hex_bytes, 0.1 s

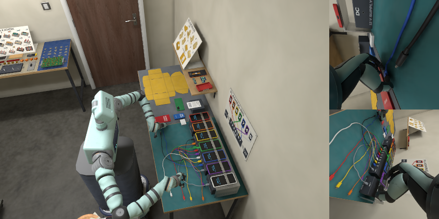R 78 1410 649, 56 82 -11, 19 0 98, 11, tips 15 23 91, 14 56 92, 6 37 63. L -81 1633 1268, -22 79 58, -94 0 -34, 12, tips 15 -22 90, 15 -57 91, 5 -36 62. Base. Camera 1635, -3 75 67, 100 3 0

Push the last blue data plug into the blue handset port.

800800800800800800DEB80080080080080080080080080080B80080B8228027F7E737FF7DD8008008217FF800800800800800800
